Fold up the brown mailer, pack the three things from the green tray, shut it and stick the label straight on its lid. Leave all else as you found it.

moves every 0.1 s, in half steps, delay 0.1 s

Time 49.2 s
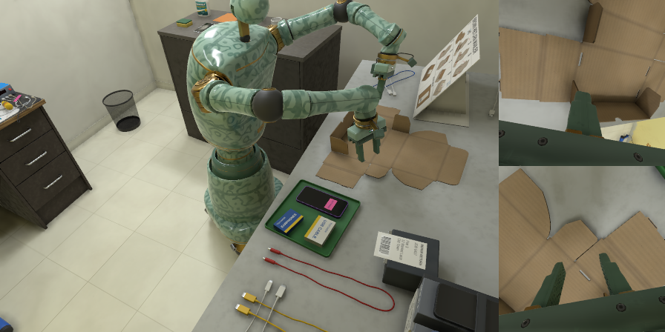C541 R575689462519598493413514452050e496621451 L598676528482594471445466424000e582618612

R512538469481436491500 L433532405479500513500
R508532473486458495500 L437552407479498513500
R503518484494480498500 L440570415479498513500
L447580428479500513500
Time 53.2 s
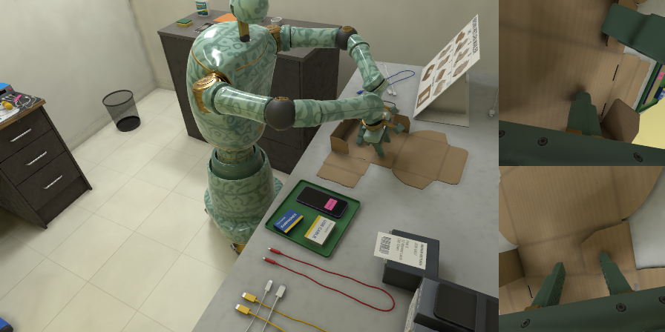C541 R594695479540591511446532422050e504633456 L576701497467578447454437437000e583641595

R470492448501522516540
R473514454507548521524
R476528466513574521500
R484522475514590523500
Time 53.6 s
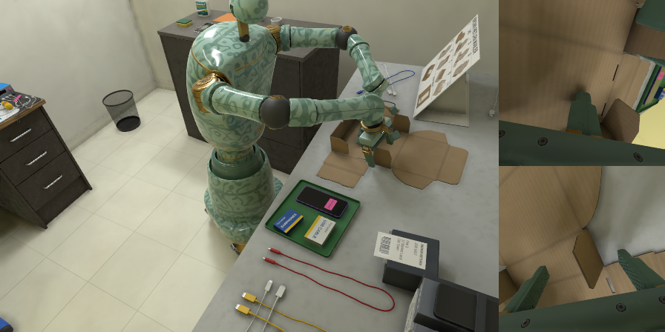C541 R587695470530595505424527441100e501629453 L576701497467578447454437437000e583641595

R489508479516596523500
R495502484512598523500
R497502488508596523500
R498506494507594519500
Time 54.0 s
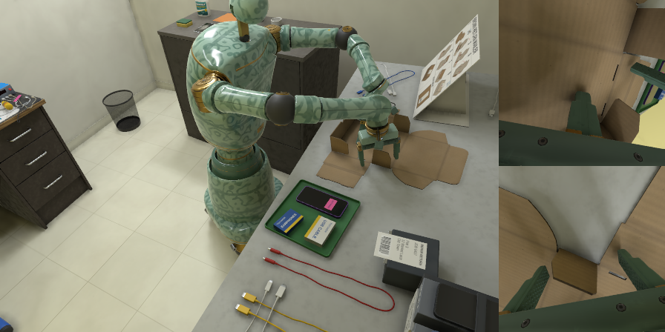C541 R585697465515599498402516509100e505629458 L576701497467578447454437437000e583641595

R498512496503586514500
R500510498499554508500
hold
R500502498500502500500
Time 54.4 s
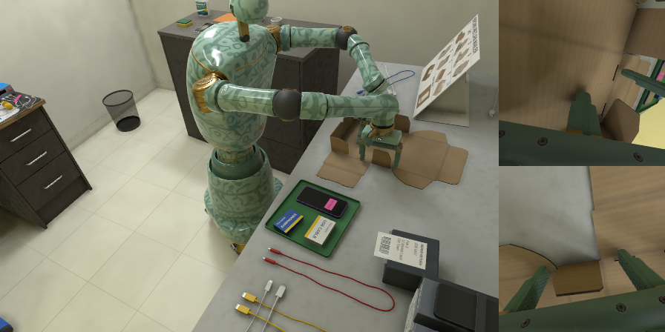C541 R585698465506600495418507557100e511631464 L576701497467578447454437437000e583641595

R500502498
R500502500
R494502506504498504500
R487500507506496506500
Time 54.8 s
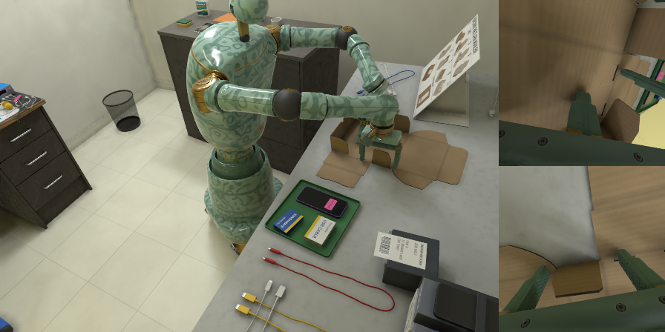C541 R584699465505600496418507557100e511631464 L576701497467578447454437437000e583641595

R487496507506498506500
R489490507504498504500
R487480509502500504500
R485474509502500504500
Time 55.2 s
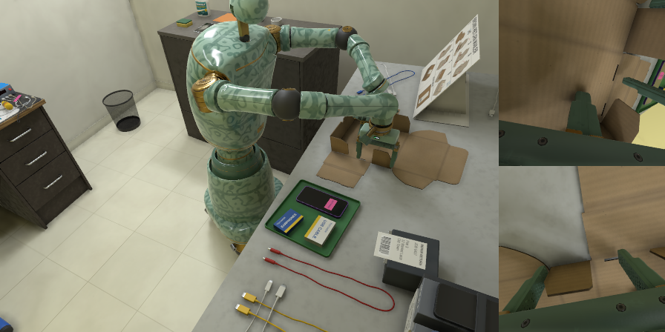C541 R582697467502600499417502556101e510630464 L576701497467578447454437437000e583641595

R481472513
R477476516504500504500
R472476520506500506500
R468478524507500511500
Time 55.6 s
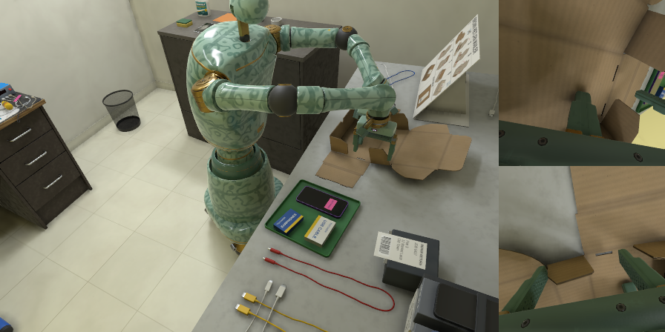C541 R579690469501600499417501556101e507625462 L576701497467578447454437437000e583641595

R509508493498500498500 L502502498500500500510
L502500498500500500505
R508514495 L504510500
R498500502502500502500
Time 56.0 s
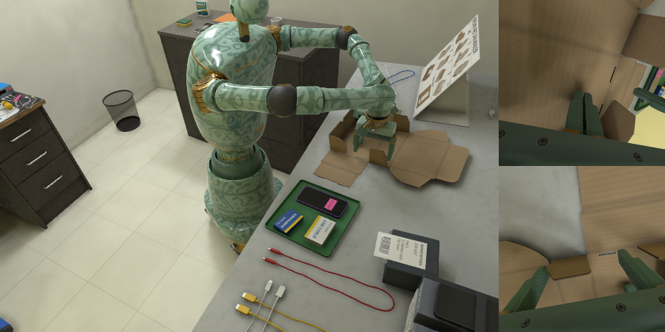C541 R579691468502600498417503556100e507625461 L576700497466578447454437437000e583641596

hold
hold
R506504498504504496500 L500496500
R512506497509510493500 L496488496
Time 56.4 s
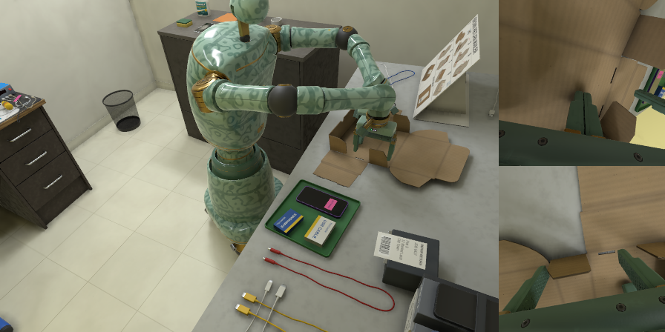C541 R579691468502600499417502556100e507625461 L576700497466578447454437437000e583641595

R510512495509508491500 L476490476502504498500
R506516496507504490500 L459500459504506498500
R504518496507500492500 L470510468502504498500
R504520496506500494500 L491518491500502498500
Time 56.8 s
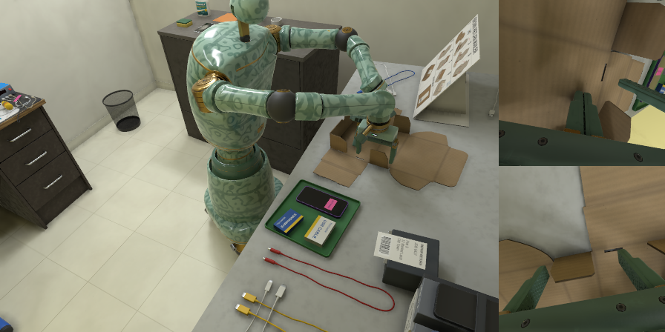C541 R581694467508600505421504561100e506628459 L571699491466579449452439437000e581640590

R504512500 L502522504
L502524504
R500500500500500498500 L502524504
R500502498
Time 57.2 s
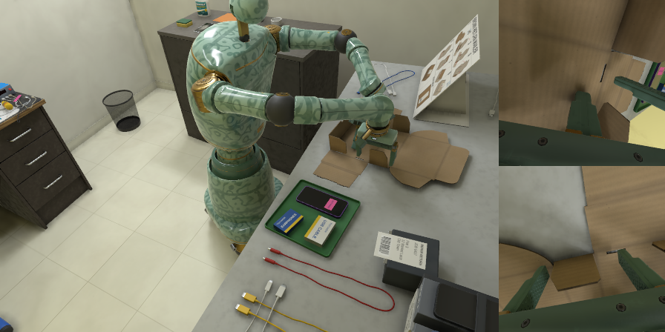C541 R582696467510599507420504560100e505630458 L570701490466578448451438438000e581642589

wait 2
L502520504
R502500500 L502518504
R500500502
R496500506502500502500
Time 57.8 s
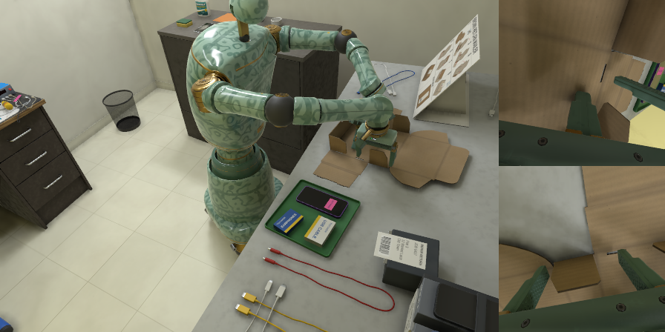C541 R582696467511599507420504560100e505630457 L570701490465578448452438438000e581642589

R494496506502500504500
R494492506502500504500
R494488506504498504500
R494486506
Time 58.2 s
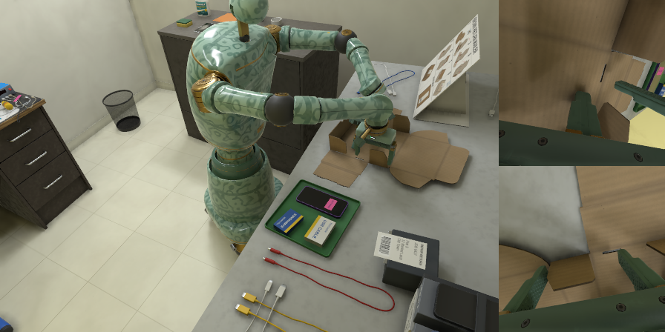C541 R580695468509599508420502561100e505629457 L570701491465578448452438438000e581642589

R491484507502500502500
R489484509
R487486511
R485488513
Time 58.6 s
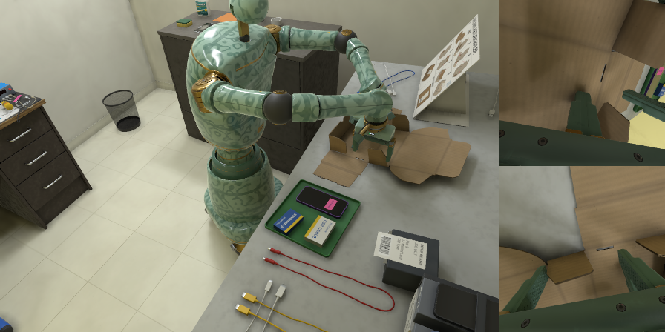C541 R579691469508599509420501560100e503627456 L570701491465578448452438438000e581642589

R485488513502500504500
R485492513504500506500
R487498511
hold
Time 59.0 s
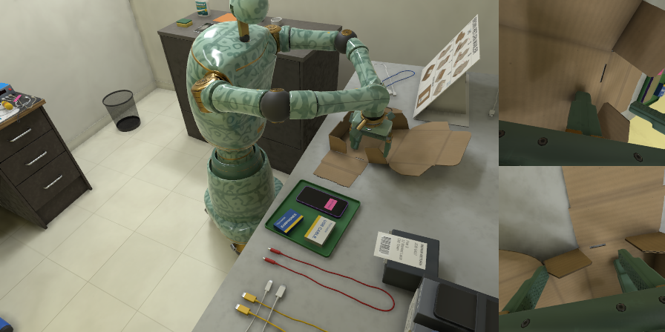C541 R577688471508599509420501560101e502625455 L570701491465578448452438438000e581642589

hold
R496506506
hold
R493506508
R489506509
R483504513503498508500
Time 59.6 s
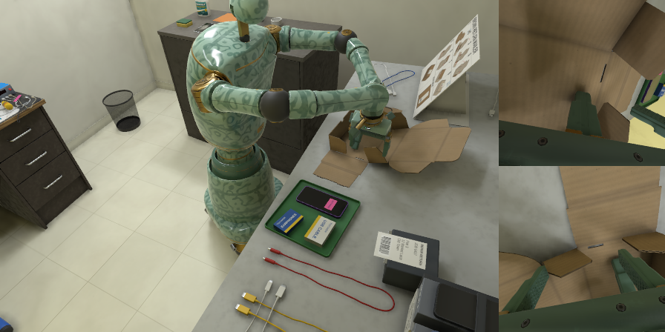C541 R576687471508599509420501560101e501624455 L570701491465578448452438438000e581642589

R479500517503498512500
R474500520503500516500
R472502522501500518500
R468504526501498518500
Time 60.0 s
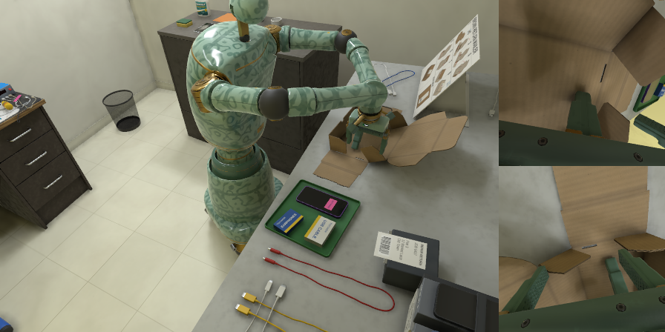C541 R573685473504600509420498560101e501622455 L570701491465578448452438438000e581642589

R464508529501498516500
R462516531499500516500
R464522527497500514500
R475528518495500508500
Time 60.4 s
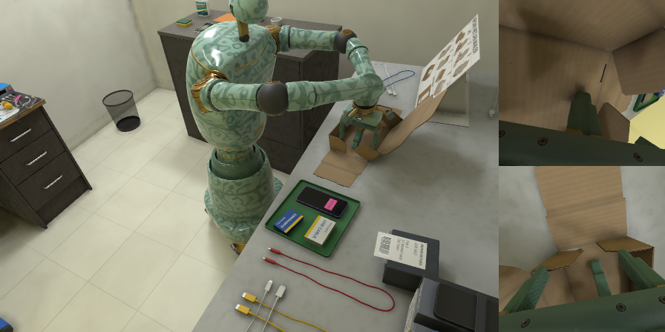C541 R567683478498600505420495560100e500619456 L570701491466578448452438439000e581642589

R487530509496500500500
R494530502498498498500
R498528500500498500463
R498528500
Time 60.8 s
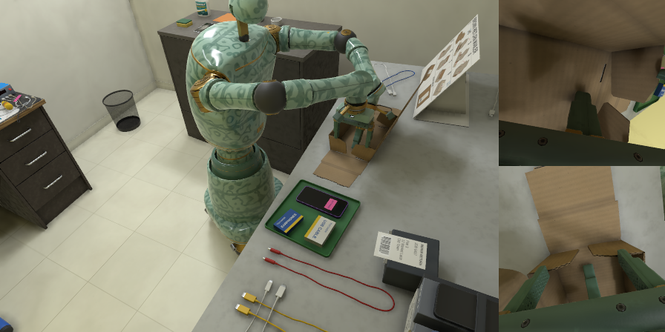C541 R565685480502600499420502560099e498618454 L570701491466578448451438439000e581642589

R498524502
R504518504
R507518509 L503516508
R515520517 L516502523508500497500
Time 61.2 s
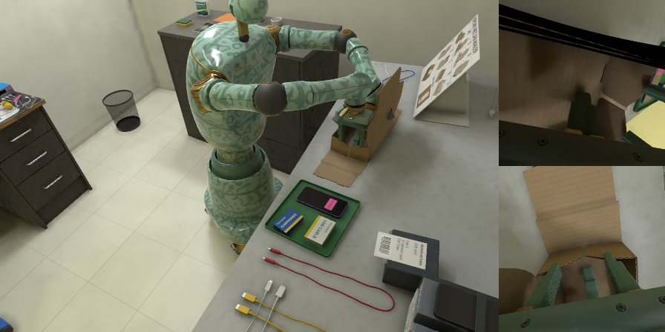C541 R564686481501600499420502560062e498618454 L570701491466578448451438438000e581642589

R518520523 L533482542515500493500e505460518
R518520525 L552456562517500489500e508442531
R516520523 L557432568517500489500e505434538
R509520515 L559430576521502487500
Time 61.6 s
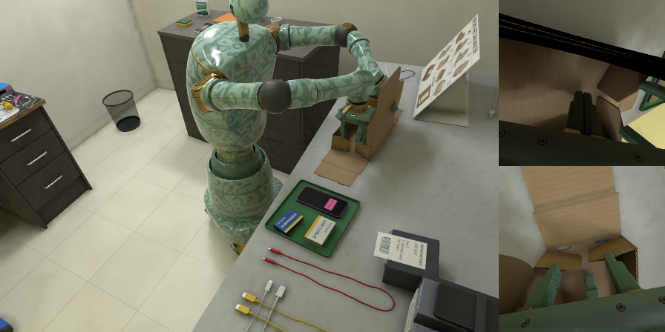C541 R568686484501600499420501560063e502619457 L577696498470583454449445434000e582635593

R503518508502500502509 L563432579521502487500
L562438581521500487500
L564444583519500487500
L568464589519500487500e497466538
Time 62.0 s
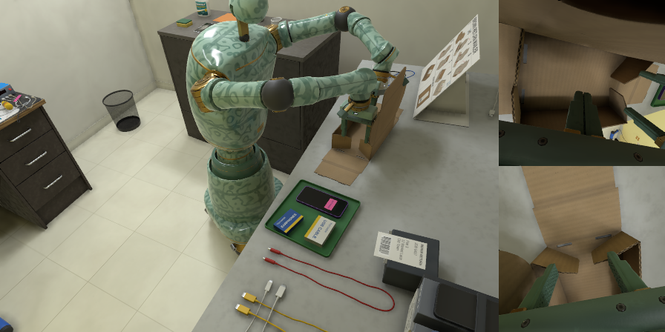C541 R569686486501600499421502561071e503619459 L589681515478592466444460427000e582623602

L572486591521500487500e497478536
L573502594521500487500e500488532
L573512594521502487500e500496534
L573520594521502487500e502504530
